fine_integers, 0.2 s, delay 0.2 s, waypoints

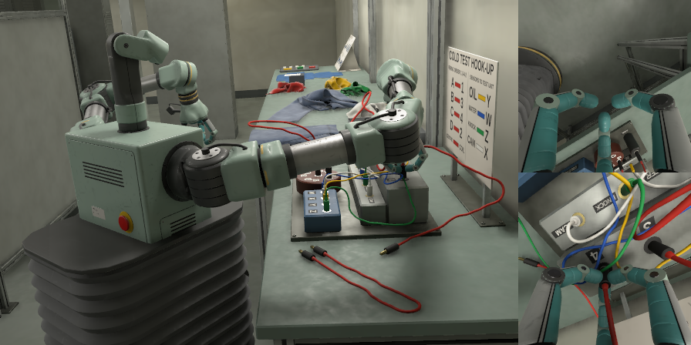R 554 -359 132, 8 -2 -100, 93 -35 8, 10, tips 0 -12 131, 10 8 131, -13 7 132. L 472 293 151, 26 4 -97, 74 64 22, 22, tips 0 19 133, 17 -9 133, -16 -10 133. Base. Camera -647 -985 561, 70 65 -29, 66 -75 -8
55368,-35859,13215,25325,17491,808,1038,0,-1196,13142,987,756,13145,-1323,742,13190,47179,29278,15113,12375,26420,2165,2235,0,1935,13285,1662,-928,13280,-1636,-994,13258,0,0,0

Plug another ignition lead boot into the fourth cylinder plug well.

55173,-35775,11695,25391,17551,682,0,0,566,11772,-1261,-706,10964,1223,-654,10896,47301,29155,15110,12386,26433,2169,2361,0,1939,13287,1679,-933,13283,-1705,-990,13270,-25,-31,4
